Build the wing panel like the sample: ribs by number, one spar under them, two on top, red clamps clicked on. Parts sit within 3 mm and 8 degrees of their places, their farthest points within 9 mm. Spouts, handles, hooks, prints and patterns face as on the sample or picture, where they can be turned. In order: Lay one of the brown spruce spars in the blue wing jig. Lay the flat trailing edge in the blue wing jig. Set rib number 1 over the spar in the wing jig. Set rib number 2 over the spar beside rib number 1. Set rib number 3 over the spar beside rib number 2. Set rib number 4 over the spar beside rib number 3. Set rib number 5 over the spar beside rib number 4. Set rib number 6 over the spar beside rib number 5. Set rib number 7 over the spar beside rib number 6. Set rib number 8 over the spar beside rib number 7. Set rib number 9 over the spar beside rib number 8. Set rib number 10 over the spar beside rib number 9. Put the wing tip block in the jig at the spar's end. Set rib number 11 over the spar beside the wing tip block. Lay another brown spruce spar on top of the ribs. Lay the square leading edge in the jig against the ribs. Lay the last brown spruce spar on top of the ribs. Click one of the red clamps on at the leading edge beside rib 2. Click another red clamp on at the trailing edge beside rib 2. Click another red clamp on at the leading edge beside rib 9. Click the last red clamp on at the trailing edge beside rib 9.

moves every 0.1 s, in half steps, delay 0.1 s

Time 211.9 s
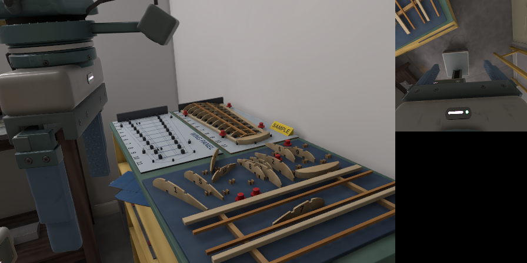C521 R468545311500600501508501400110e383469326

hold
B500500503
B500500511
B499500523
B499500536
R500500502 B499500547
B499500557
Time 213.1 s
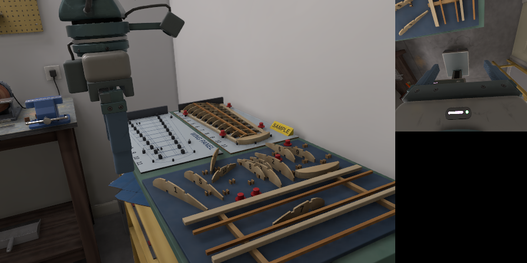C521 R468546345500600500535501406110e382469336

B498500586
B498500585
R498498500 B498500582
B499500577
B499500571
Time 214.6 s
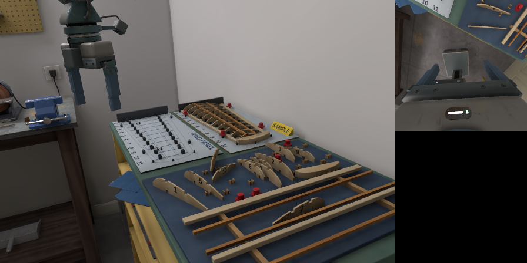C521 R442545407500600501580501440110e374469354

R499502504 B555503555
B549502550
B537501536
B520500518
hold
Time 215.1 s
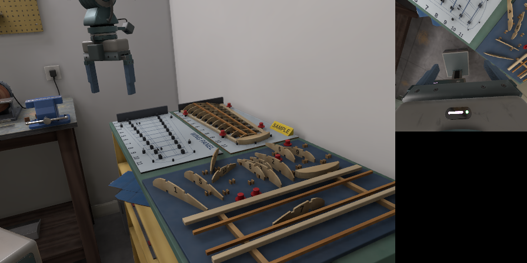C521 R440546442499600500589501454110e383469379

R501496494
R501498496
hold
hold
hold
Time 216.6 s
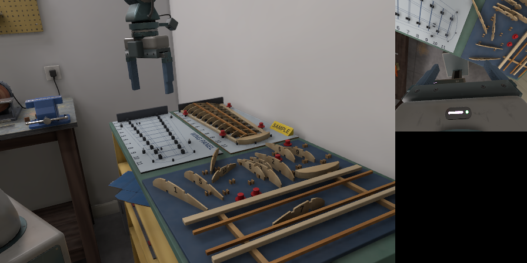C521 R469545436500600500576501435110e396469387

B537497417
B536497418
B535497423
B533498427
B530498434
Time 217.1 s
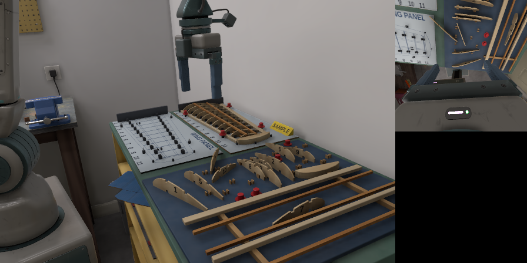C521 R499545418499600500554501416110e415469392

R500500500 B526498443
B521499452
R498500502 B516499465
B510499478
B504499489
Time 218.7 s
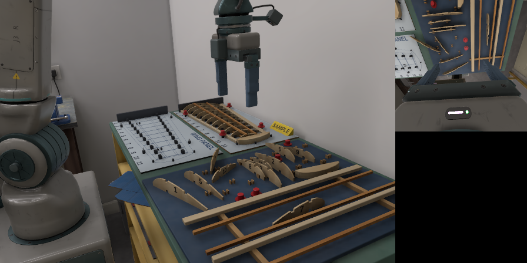C521 R515546402500600500538501407108e429469391

R540556478500498500460
R553572474500498500460
R559580471500500500481
R561584469500500500500
R562586467
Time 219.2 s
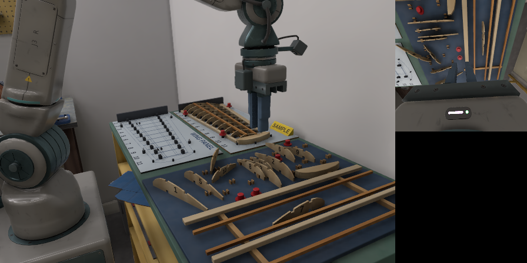C521 R527563396499600501538501408019e443473390

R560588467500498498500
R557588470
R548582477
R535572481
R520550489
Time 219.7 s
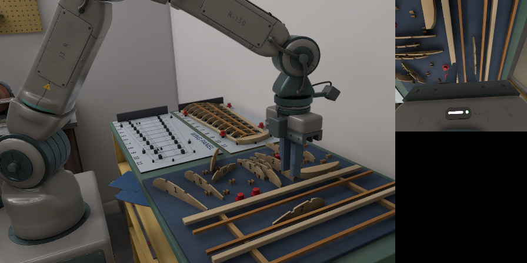C521 R540583389499600501539501408019e462482388

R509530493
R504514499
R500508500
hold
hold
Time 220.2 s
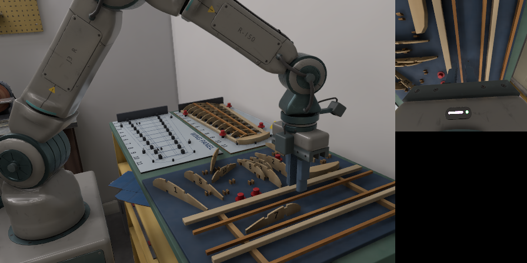C521 R543591387500600501539501408019e467486387

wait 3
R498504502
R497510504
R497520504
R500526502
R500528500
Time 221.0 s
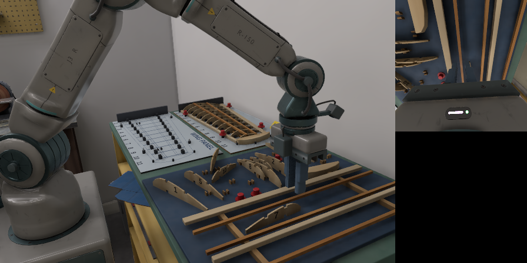C521 R542593388500600501539501408019e468486387

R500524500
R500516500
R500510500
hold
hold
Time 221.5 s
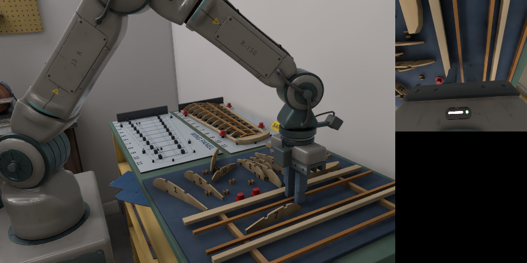C521 R542598388500600501539501408019e470488387

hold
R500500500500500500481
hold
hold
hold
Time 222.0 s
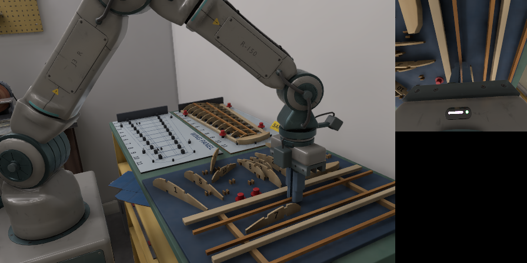C521 R542598388500600501539501408005e470488387

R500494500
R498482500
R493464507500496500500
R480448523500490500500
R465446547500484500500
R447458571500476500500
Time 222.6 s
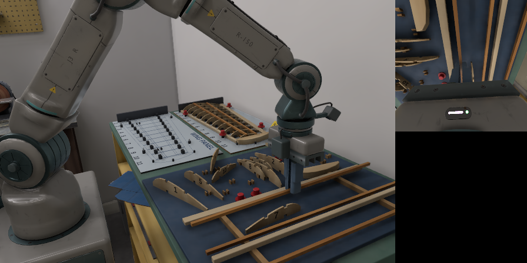C521 R541593389500600501541501409005e466485388

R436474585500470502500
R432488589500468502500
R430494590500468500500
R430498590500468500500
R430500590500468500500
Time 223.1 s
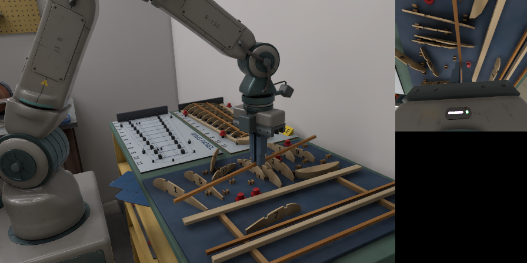C521 R525586410500600500563500422005e453477394

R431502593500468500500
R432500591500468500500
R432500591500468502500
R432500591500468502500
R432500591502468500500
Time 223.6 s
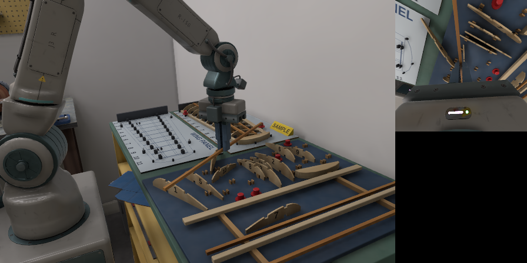C521 R507585433500600500582500443005e445474400

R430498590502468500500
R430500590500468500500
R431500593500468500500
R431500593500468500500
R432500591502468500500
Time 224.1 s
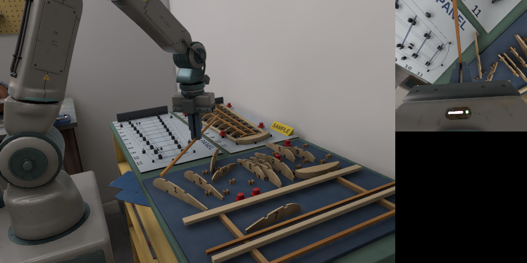C521 R489586456500600500595500468005e440473406

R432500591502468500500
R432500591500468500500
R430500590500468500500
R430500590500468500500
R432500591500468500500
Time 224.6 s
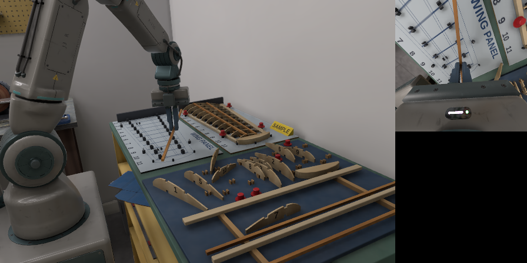C521 R472585479500600500600500496005e440475415

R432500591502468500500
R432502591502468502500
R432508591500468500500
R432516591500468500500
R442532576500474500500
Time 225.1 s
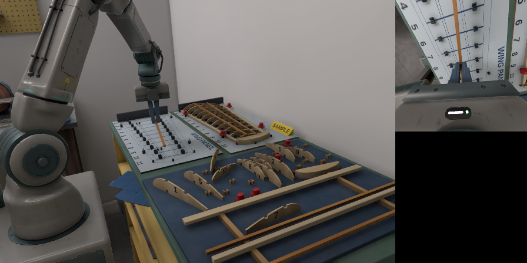C521 R454586502500600500597500525005e442481428

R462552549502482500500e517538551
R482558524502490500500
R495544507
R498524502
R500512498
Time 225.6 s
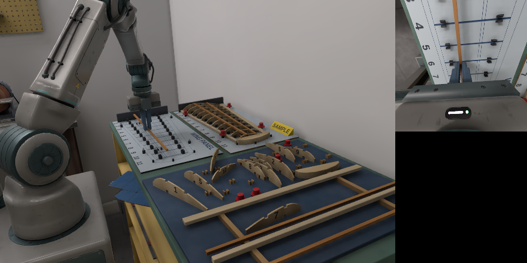C521 R445597514500600500592500539005e445489440

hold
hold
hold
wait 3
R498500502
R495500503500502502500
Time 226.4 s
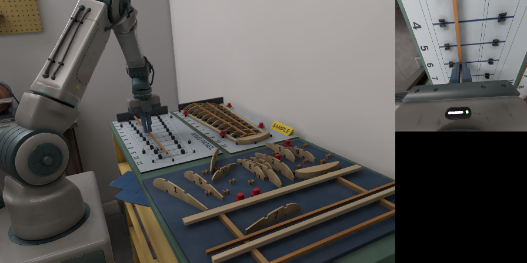C521 R445599513500600500592500538005e445489441

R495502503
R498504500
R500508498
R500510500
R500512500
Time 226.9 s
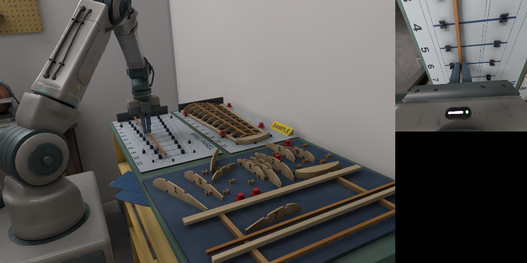C521 R444600514499600500593501538005e446490441

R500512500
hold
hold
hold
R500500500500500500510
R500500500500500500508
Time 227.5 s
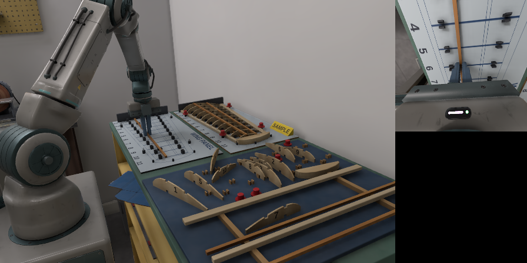C521 R444602514499600500593501538005e446491442

hold
hold
R500494500
R500482500
R503460496
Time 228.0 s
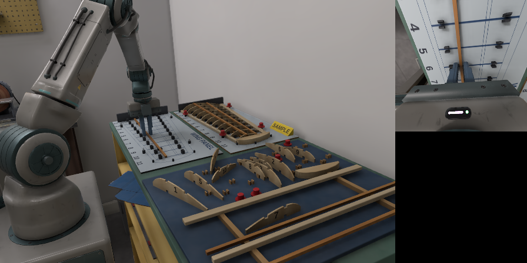C521 R444601514499600500593501538013e446491442

R508436489500504500500
R525428469500512500500
R545440444500520500500
R564462423500528500500
R572480414500534500500
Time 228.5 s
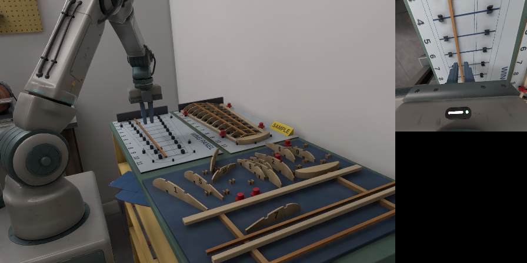C521 R449588508499600500595501531013e444484432

R574490412500534500500
R574496410500534500500
R574500410500534500500
R574500412498534500500
R574500412498534500500
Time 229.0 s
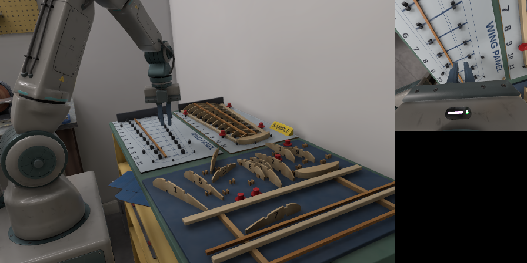C521 R468585486499600501600501501013e442477417

R574500410500534500500
R574500410500534500500
R574500410500534500500
R574500412498534500500
R574500410498534500500
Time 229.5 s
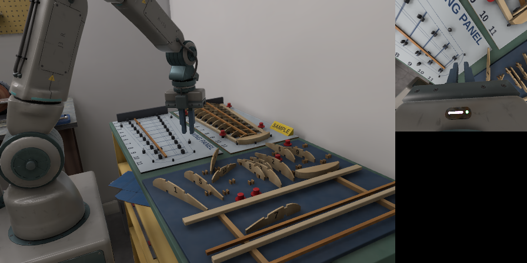C521 R485585466499600501597501474013e442474408

R576498412500534500500
R574500410500534500500
R574500410500534500500
R574500412498534500500
R574498412498534500500
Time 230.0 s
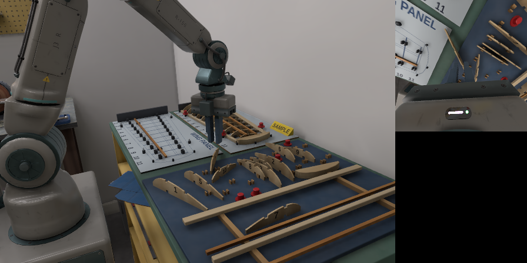C521 R504585444499600501585501447013e446475402

R572500412500534500500
R572500410500534500500
R574500410500534500500
R574502412498534498500
R574504412498534498500
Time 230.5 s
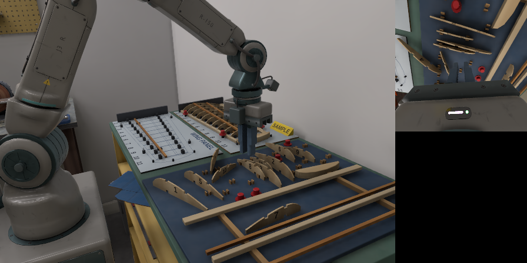C521 R525585419499600501563501422013e454478397

R569508417500532500500
R564516427500528500500
R547520444500522500500
R527520466498514500500e527518484
R512516486e514510488
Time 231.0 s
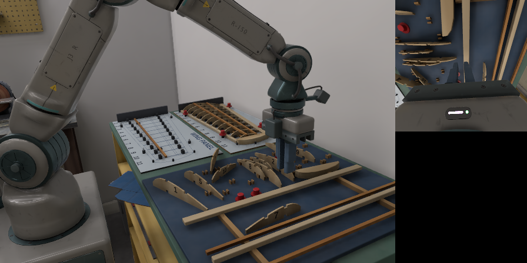C521 R541588400499600501540501408013e465485392

R505510495e507504495
R502504500500500498500
R500502502
hold
hold
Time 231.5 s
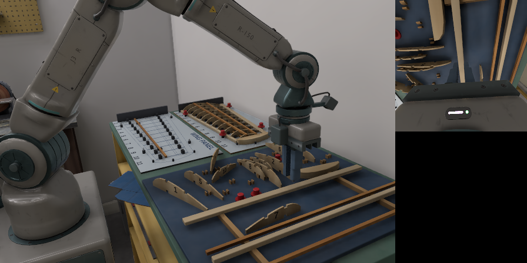C521 R543590398500600500538500407013e467486390

hold
hold
R500500500500500500515
hold
hold
hold
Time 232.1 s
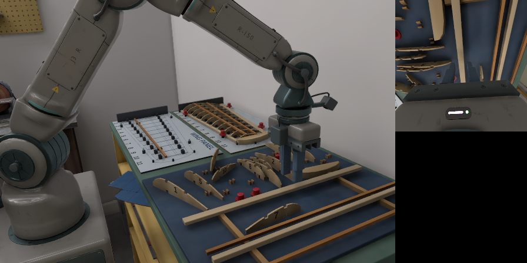C521 R543590398500600500538500407028e467486390

R498508500
R498526500
R500536500
R500534500
R500522500
R500514500
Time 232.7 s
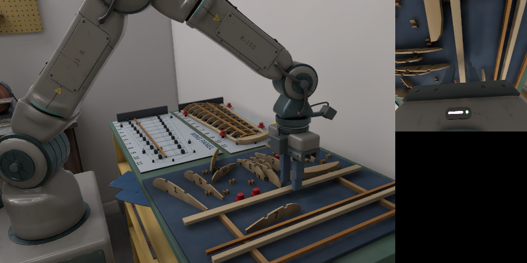C521 R543596398500600500538500407028e470488390

R500508500
hold
hold
hold
R500500500500500500472
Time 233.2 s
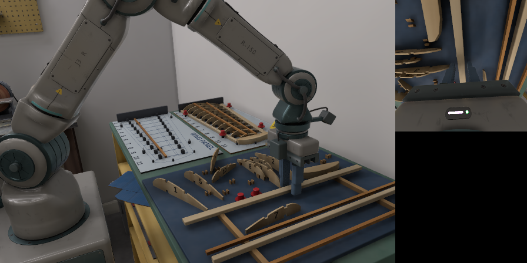C521 R543598398500600500538500407028e471489390

hold
hold
hold
R500492500
R500480500
R495462509500504500500
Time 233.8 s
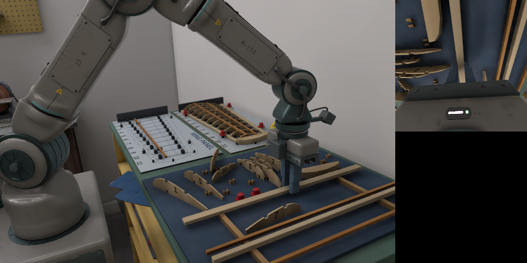C521 R543598398500600500538500407015e470489390

R484446528500512500500
R468444554500522500500
R454456580500530500500
R445476595500536500500
R442488600500540500500
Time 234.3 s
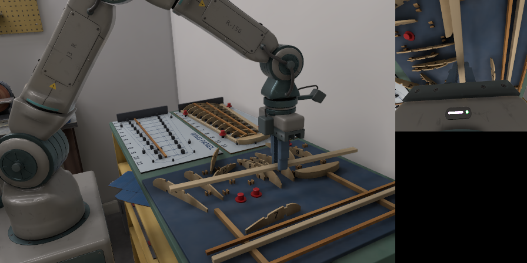C521 R538587405500600500528500404015e462482395

R440494600502540500500
R441498598502540500500
R442500600502540502500
R442500600500540502500
R442500600500540500500
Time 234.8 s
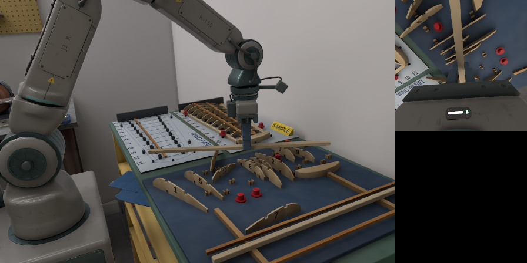C521 R522585433500600500490500401015e453478406

R441500598500540500500
R443500599502540500500
R442500600502540500500
R442500600500540500500
R440500600500540500500
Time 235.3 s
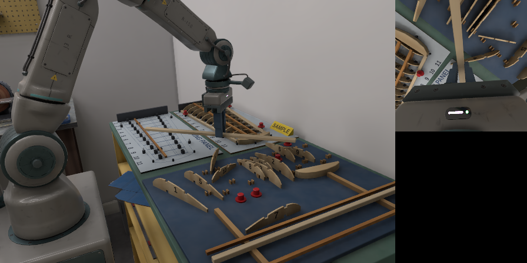C521 R507585458500600500456500410015e446478416

R443500599500540500500
R443500599502540500500
R440500600502540500500
R440500600502540500500
R442500600500540500500
